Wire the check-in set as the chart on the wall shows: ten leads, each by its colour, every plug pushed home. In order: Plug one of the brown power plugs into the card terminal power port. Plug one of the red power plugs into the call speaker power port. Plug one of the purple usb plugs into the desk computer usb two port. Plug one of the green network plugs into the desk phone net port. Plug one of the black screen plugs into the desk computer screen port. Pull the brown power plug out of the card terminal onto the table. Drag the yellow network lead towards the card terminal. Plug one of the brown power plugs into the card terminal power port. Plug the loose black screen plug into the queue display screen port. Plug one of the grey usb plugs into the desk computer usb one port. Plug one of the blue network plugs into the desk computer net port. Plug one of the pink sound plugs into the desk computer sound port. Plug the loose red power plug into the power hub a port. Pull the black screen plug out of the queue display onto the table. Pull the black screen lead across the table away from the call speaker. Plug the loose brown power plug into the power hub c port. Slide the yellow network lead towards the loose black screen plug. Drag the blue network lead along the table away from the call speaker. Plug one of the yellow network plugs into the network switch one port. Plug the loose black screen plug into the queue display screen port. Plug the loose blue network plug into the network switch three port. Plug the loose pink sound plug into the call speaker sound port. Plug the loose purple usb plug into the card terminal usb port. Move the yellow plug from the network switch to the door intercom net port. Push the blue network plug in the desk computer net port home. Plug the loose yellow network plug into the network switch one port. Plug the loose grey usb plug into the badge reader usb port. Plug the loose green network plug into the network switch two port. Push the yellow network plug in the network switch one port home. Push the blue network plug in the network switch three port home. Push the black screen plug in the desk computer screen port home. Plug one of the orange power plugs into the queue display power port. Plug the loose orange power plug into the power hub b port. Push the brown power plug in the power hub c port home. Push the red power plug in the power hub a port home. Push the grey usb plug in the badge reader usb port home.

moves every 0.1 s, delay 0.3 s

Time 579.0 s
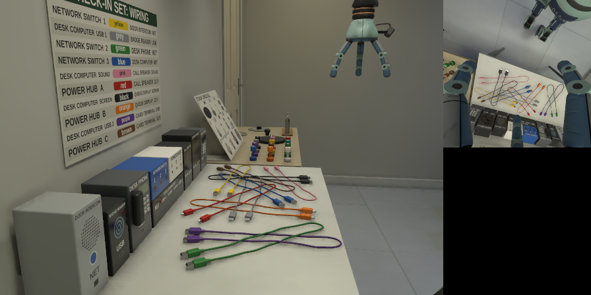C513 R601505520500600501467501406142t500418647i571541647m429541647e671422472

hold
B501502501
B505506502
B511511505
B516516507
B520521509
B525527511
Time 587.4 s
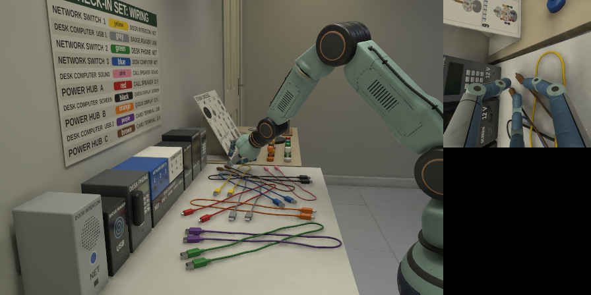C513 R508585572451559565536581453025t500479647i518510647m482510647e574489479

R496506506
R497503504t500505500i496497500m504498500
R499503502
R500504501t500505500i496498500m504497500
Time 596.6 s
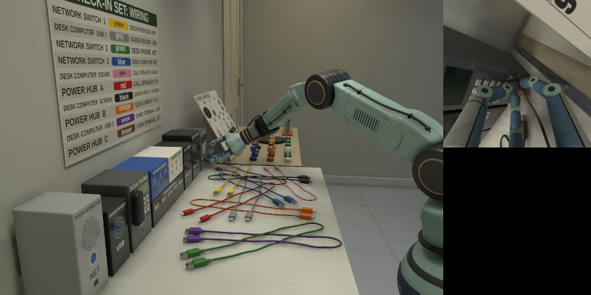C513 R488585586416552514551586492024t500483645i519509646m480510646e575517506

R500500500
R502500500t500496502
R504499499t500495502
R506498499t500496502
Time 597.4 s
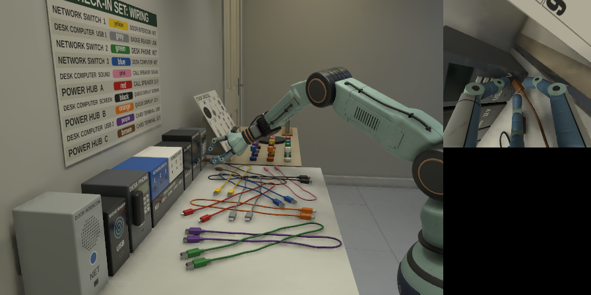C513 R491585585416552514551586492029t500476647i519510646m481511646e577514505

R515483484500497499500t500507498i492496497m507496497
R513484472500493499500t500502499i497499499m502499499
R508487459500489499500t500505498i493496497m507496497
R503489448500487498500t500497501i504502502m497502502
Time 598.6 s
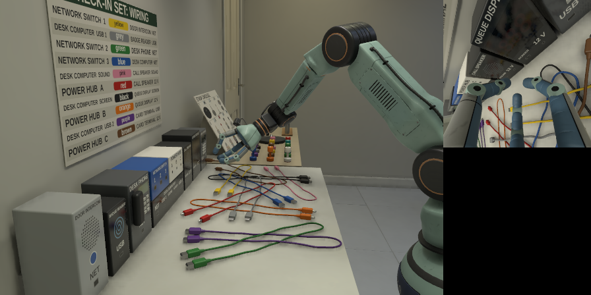C513 R497572529419555481553583515026t500479647i518510647m482510646e580486481

R490503439500486498500
R489504441500487499500
R489506447500488499500
R489509453500489499500
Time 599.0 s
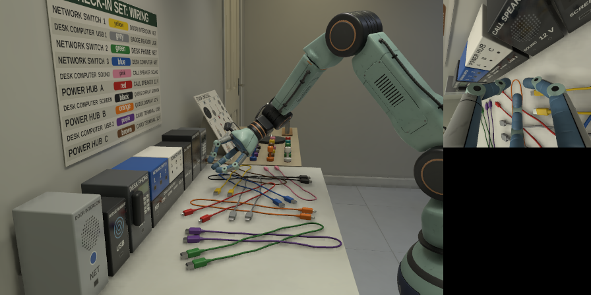C513 R493572504425557468552582524026t500479647i518510647m482510646e579481471

R490510462499490499500
R491511471499492499500
R492512479500495499500
R494511487
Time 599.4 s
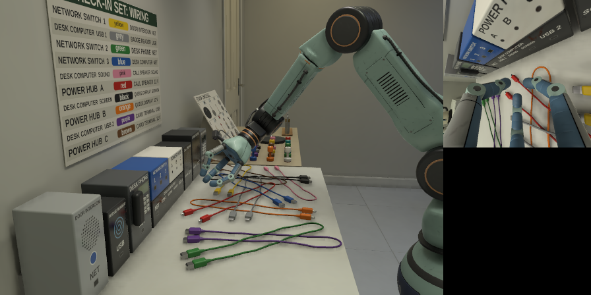C513 R489576484431558456548581532026t500479647i518510647m482510646e576480465

R497505495500499500500
R499501498
hold
R500500500
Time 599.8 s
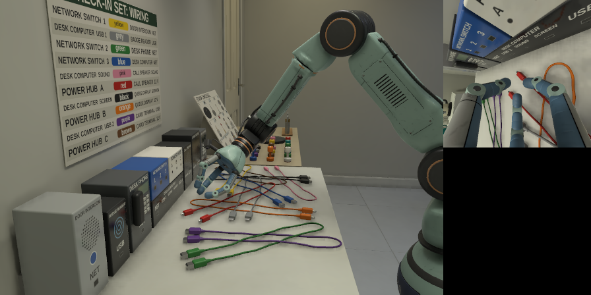C513 R486580477434559453548581534026t500479647i518510647m482510646e573482465

R498503499
R492511495500498500500
R488516493500497500500
R488516493500498500500
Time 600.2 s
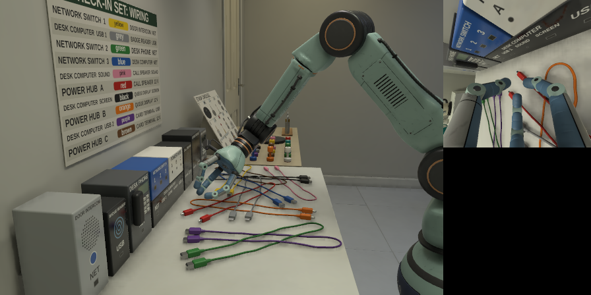C513 R486580477434559453547581534026t500479647i518510647m482510646e572482465

R490513493500498500500
R492511493
R493508495500499500500
R495505496
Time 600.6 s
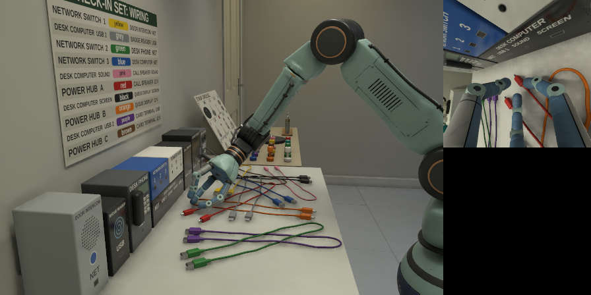C513 R480588473436559450546581536026t500479647i518510647m482510646e567487467

R498503498t500506500i496498500m504497500
R499503499
R500504500t500506500i495498500m504497500
R500505500t500506500i495498500m505498500
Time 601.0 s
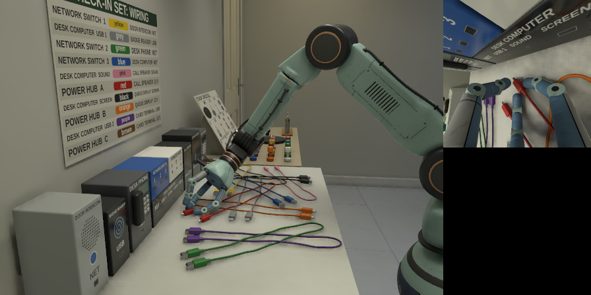C513 R478590472437559449546581536024t500480647i517509647m483510647e565489467

R500505500t500506499i496499500m505499500
R500505500t500506499i500503500m500502500
R499505499t500505500
R499506499t500503498i493501498m507500498
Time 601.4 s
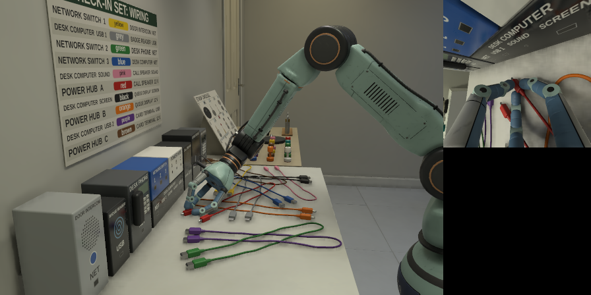C513 R479591472437558449546581536010t500489647i513504646m487504646e564490467

Rt500508495i488497495m513497495
Rt500513492i482494491m519494491
Ri483496492m517496491
hold
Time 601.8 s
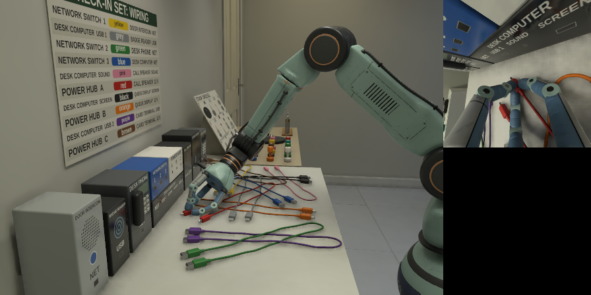C513 R478591472436558449545581536008t500490646i512502645m488502646e564490468

hold
R500501500
R500495501
R502486504
R506478510500501500500t500508495i483494490m518494490
R513476522500505500500
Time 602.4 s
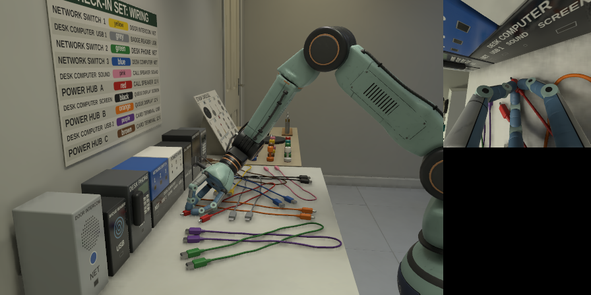C513 R478591472437558449546581536005t500493645i512503646m488504646e564490467

R519478533500510500500t500506497i482493490m518493490
R523484543500514501500
R524490550500517501500i482493489
R524496557499521501500m519493489
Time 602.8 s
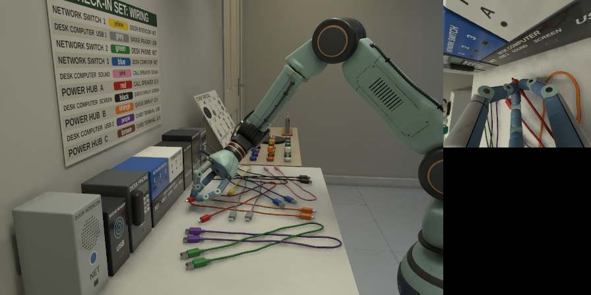C513 R484581481433558455548581532005t500494644i512504646m488504646e571484467

R521501558499524502500
R514506555500525502500
R507510552501526501500
R498512541500524501500
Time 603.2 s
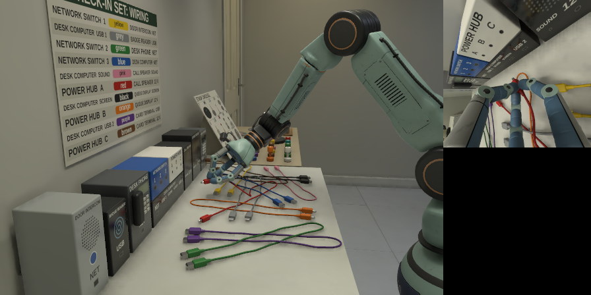C513 R493578505421556476554583516005t500494644i512504646m488504646e578481470

R490512531500521501500
R484510521500517501500
R481509514500513501500t500505497i481494489m520494489
R480506508501508500500
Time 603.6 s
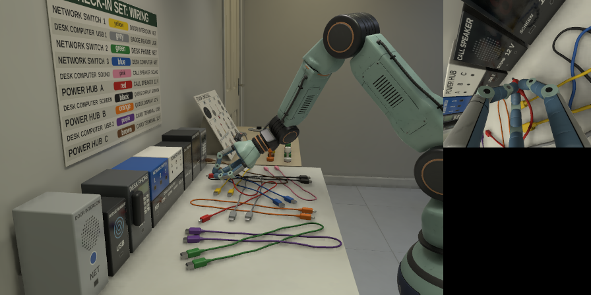C513 R493583525416554505554584496005t500494644i512504646m488504646e577483474

R482504504
R489502501
hold
hold
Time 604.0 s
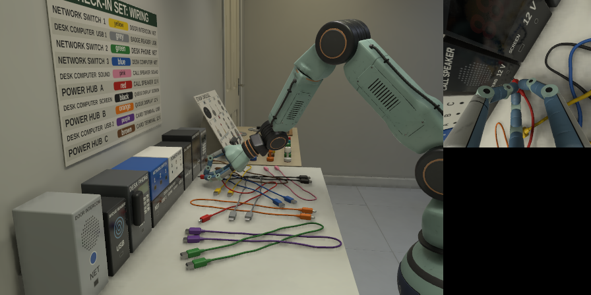C513 R485585530417554515553584490005t500494644i512504646m488504646e572487474

hold
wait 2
R499500500
Rt500504498i481495489m520495489
hold
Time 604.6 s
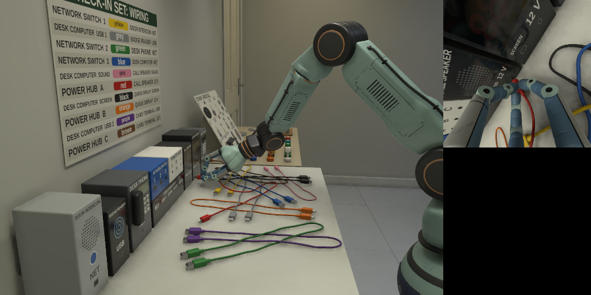C513 R485585530417554516553584490005t500494644i512504646m488504646e572487474

hold
R499499501500499501500i480495489
R497497502
R496498503
R496499502500499500500
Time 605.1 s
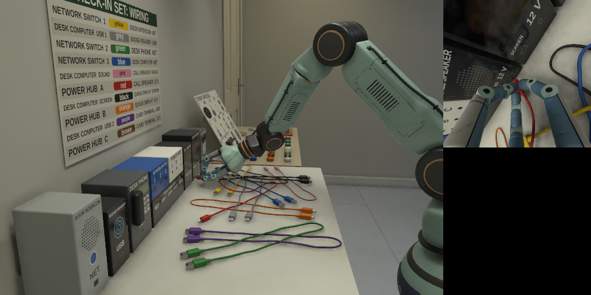C513 R484585530417554516553584490005t500494644i512504646m488504646e572487474

R496501500m520496489
R496502499t500503499
R496503499
R497502499
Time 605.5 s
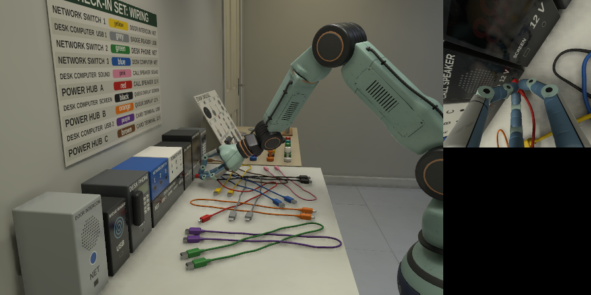C513 R483585531416553514552585491005t500494644i512504646m488504646e571488475

R498501499i480496488
R498500500m521495488
R497500501
R497500501
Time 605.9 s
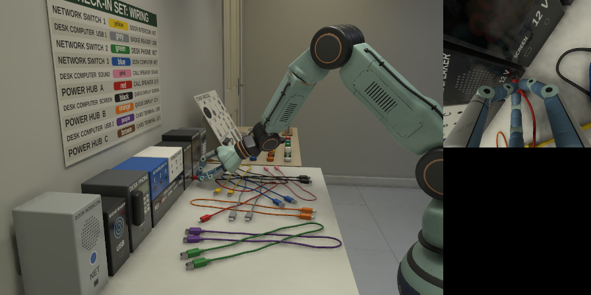C513 R481586530416553514552585491005t500494645i512504646m488504646e571489475

R497501500t500502499
hold
Ri479495488
hold
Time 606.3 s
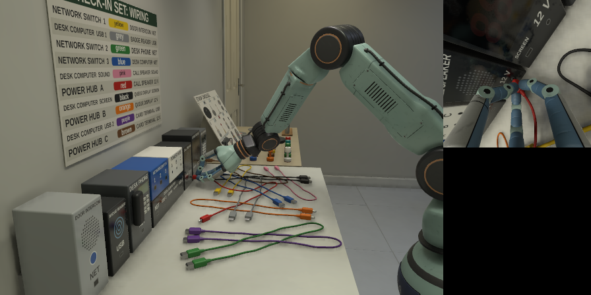C513 R481585531416553514552585491005t500495644i512505646m489505646e570489475

Rt500504498i475493484m525493484
Rt500509496i470489479m530490479
R497500501t500509495i470489478m531489478
R496500501
R495501501m530490479
R493501501t500507496i470490479
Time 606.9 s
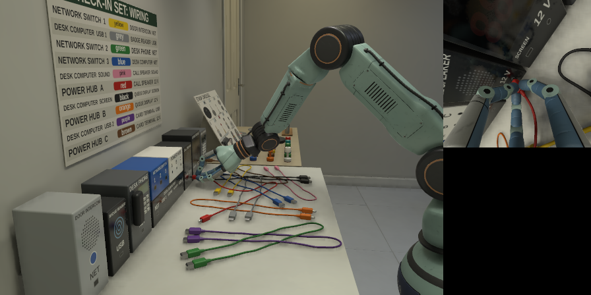C513 R480586530416553514552585491004t500496644i511505645m489505646e570489475

R492501501
R491501502
R490501502
R489501502
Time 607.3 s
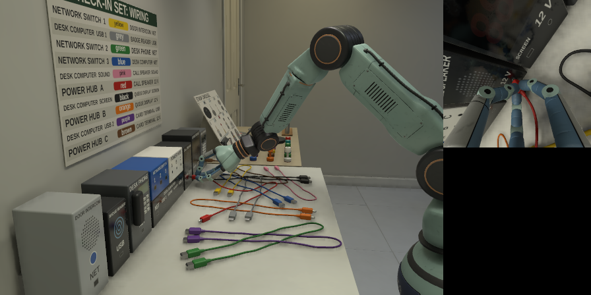C513 R480585531417553514552585491003t500496643i511505645m489506646e570489475

R492502501t500513491i475486482m526486481
R492502501
hold
R497503501t500511493i474488482
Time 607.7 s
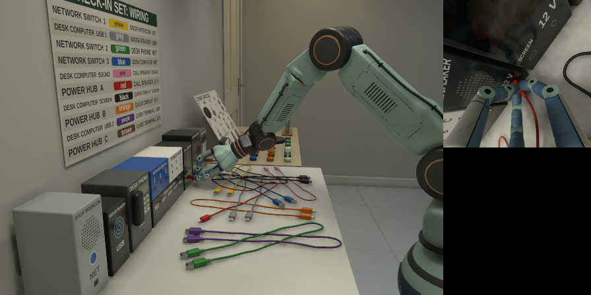C513 R478585531417553514553585491003t500497643i511506645m489506646e569490475

R500503500
hold
R499502500
hold
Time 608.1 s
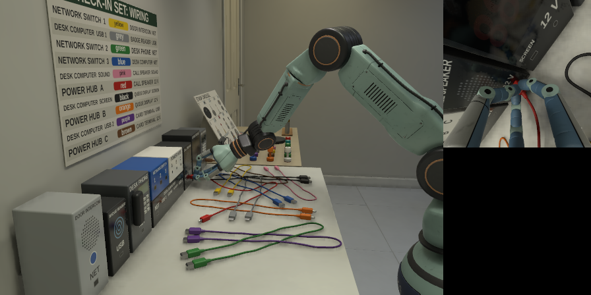C513 R478585531416553514552585491001t500498642i512503645m489504645e569490475

Ri473490483m527489482
R500500500
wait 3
Rt500509495i477490485m523490485
R499501500t500504498i489496495m511496495
R499502500t500499500i501500500m499500500
Rt500497500i502501500m498501500
Rt500496500i504502500m497502500
R499502500t500484502i509508500m491507500
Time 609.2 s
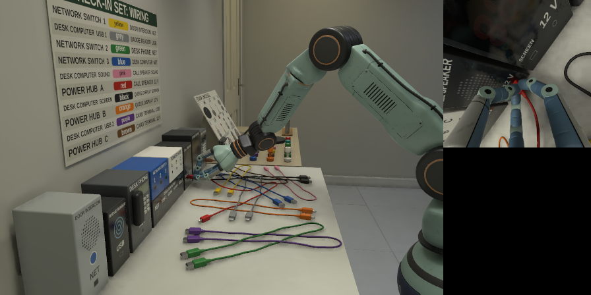C513 R478585531416553514552585491004t500497643i513504646m488504646e570490475

Rt500480503i509509500m491508500
Rt500484503i504505500m495505500
Rt500494502i501502501
Rt500497502
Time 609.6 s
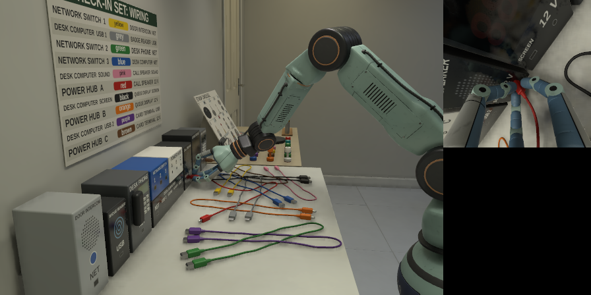C513 R478586531416553514552585491025t500482644i520510646m481509646e569490475

Rt500496502
R500500500t500495502
Rt500495503
R502500500t500495503
R504499499t500494503
R507497499
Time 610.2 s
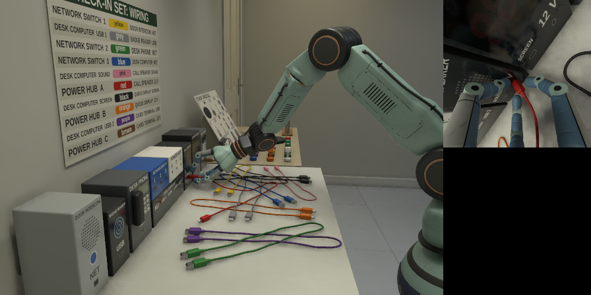C513 R478586531416553514552585491031t500478645i521512647m479511646e569490475

R510495498
R512491498t500502499
R513488497t500503498
R516485491500499500500
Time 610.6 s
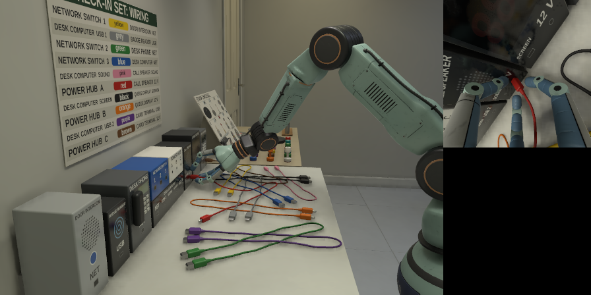C513 R481585530416553514552585491034t500473648i521512647m479511646e571488475

R517484484500498500500
R516485472500496499500
R515487461500494498500
R513488451500493498500
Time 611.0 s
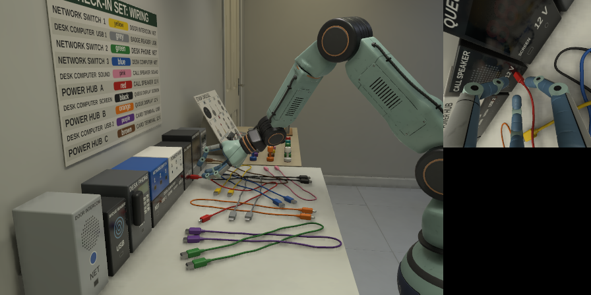C513 R487579527416553514552585491033t500476647i521512647m479511646e576482470

R511490444499492499500
R508493441499492499500
R506496441500492498500
R505497440500491498500
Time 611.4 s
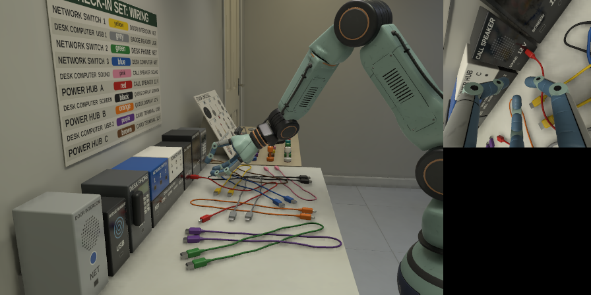C513 R493573509416554507554584496032t500476647i521512647m479511646e584473459

R504498440499491499500
R502501442499492499500
R501503444500492498500
R500505448500492498500
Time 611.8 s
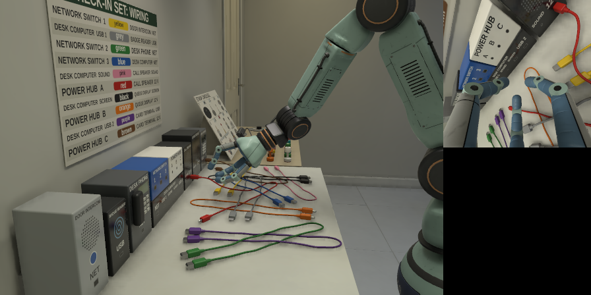C513 R496571479417556496556583504032t500476647i521512647m479511646e590468448

R498507453499493499500
R496509461499494499500
R495511468500494499500
R494513476500496499500
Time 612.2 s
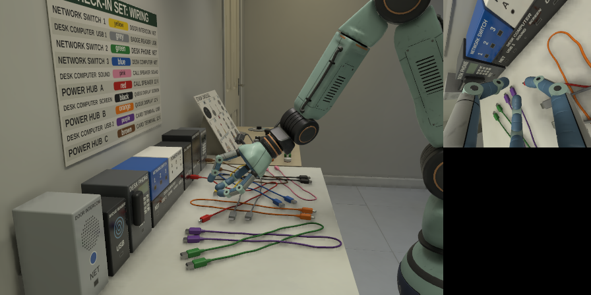C513 R496573459419558488557582509032t500476647i521512647m479511646e593467443

R493514485499498499500
R495510492
R498504497500499500500
hold
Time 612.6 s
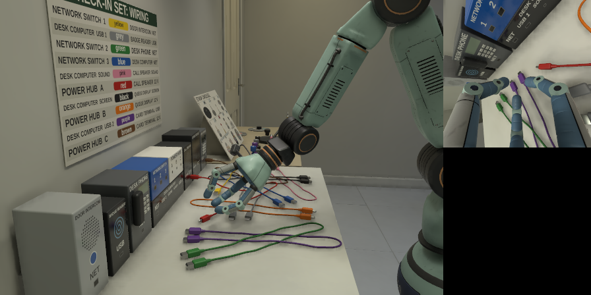C513 R494578446421559483557581512032t500476647i521512647m479511646e588469443

hold
hold
hold
R494507498
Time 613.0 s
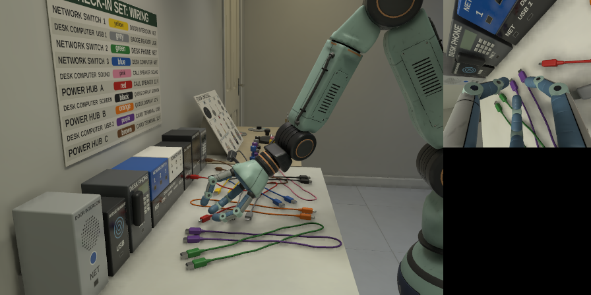C513 R493580444421559482557581513032t500476647i521512647m479511646e587469443

R487514496500501500500
R484516496
R487515497
R489511497
R491508498500501500500
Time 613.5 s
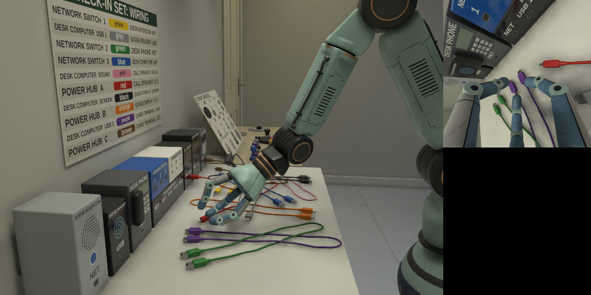C513 R488585443421559483558581512032t500476647i521512647m479511646e580472444

R493505499
R496504499t500505500i495497500m504498500
R498503499
R499503500t500505500i495497500m504498500
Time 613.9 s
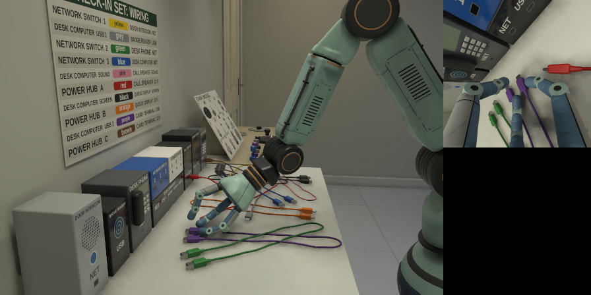C513 R484588442421559483558581512032t500476647i521512647m479511646e575475444

R500504500t500505500i495497499m504498500
R501505500t500505500i495498500m504498500
R500505500t500505500i499501500m500501500
R500505500t500505500
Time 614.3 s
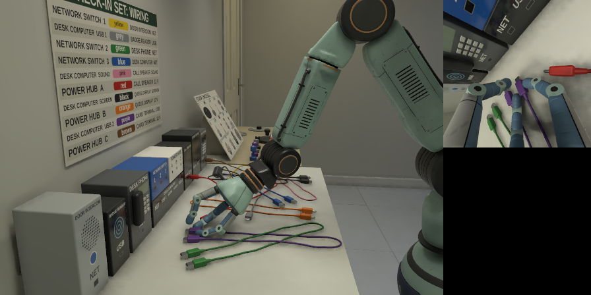C513 R483590442421559483558581512022t500481647i516508647m483509646e573476445

R499505500500500500500t500505500
R500505499t500505500
Rt500505500
Rt500501500i499504501
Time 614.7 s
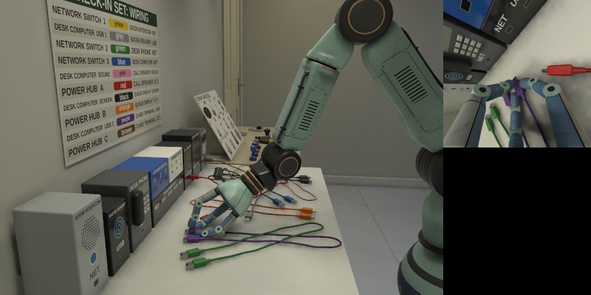C513 R484591442421559483557581512014t500488647i515504646m483505645e572477445

R499504500t500505497i493501498m506502499
Rt500509494i487497494m512498495
Rt500513492i483495491m516496492
Rt500512493m515496493
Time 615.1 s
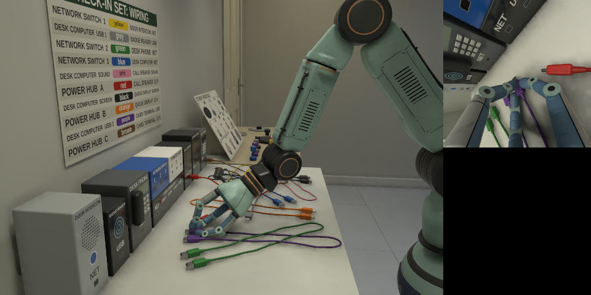C513 R484591442420558484557581512012t500491647i515504646m484504645e572477445

Rt500511494i484496492m514497494
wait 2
R500500500
R500495501
R502485504500502500500
R505475509500504500500t500506497i484494491m515494492
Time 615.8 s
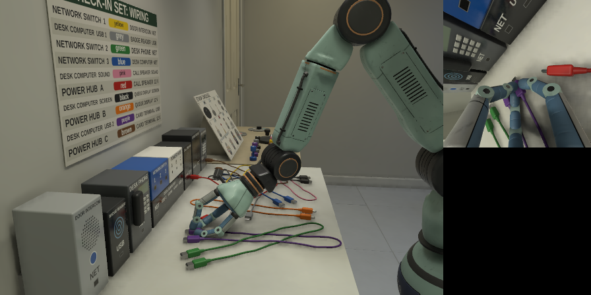C513 R483591442420558483557581512009t500493645i513503645m485504644e572477445

R510468519500509501500
R515467530500514501500
R519469540500517501500
R522472549501520502500
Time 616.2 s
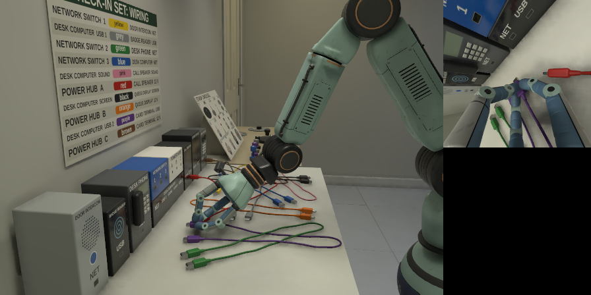C513 R485583445420558487558581509007t500496644i513504645m485505645e582471443

R523480556501521502500t500505497i483494490m516494491
R522488560501520502500
R519497561501519501500
R516504562501517501500
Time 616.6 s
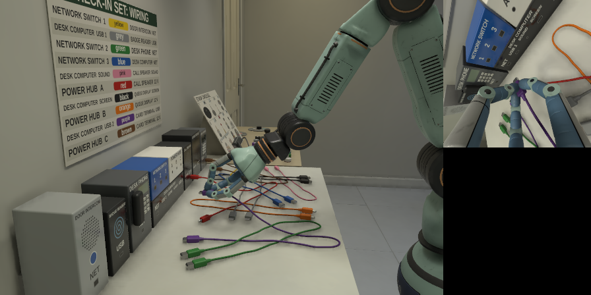C513 R495569468418556512555583492007t500496644i513504645m485505645e596465441

R512511563501513501500
R508516562500510501500
R502519558
R496518552
